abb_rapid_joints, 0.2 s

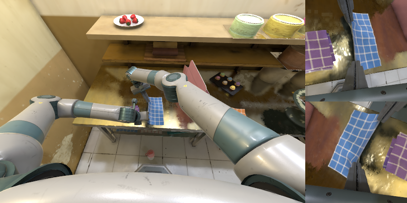R joints 71 -19 -109 31 83 -87 33, 643 69 53, -9 -33 -94, -36 89 -28, 2. L joints 55 37 -98 124 -154 66 102, 479 64 55, 37 -31 -88, 1 -94 33, 2. Torso joints 866. Base. Head 3 54. Camera 129 7 761, 58 3 -81, 5 -100 0
T_ROB_R: MoveAbsJ [71.1,-18.6,-108.8,30.6,83.3,-86.7,33.4], vmax, fine, tool0;
T_ROB_R: g_MoveTo 1.9;
T_ROB_L: MoveAbsJ [54.7,37.2,-98.2,123.6,-154.5,65.8,102.3], vmax, fine, tool0;
T_ROB_L: g_MoveTo 1.8;
Set_torso [866.2];
Set_base [0.0,0.0,0.0];
Set_head [2.9,54.3];

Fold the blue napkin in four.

T_ROB_R: MoveAbsJ [70.5,-14.4,-106.3,37.3,83.6,-81.7,41.7], vmax, fine, tool0;
T_ROB_R: g_MoveTo 0.1;
T_ROB_L: MoveAbsJ [54.9,34.9,-99.9,122.6,-154.1,72.1,101.7], vmax, fine, tool0;
T_ROB_L: g_MoveTo 0.0;
Set_base [-0.1,-0.1,0.0];
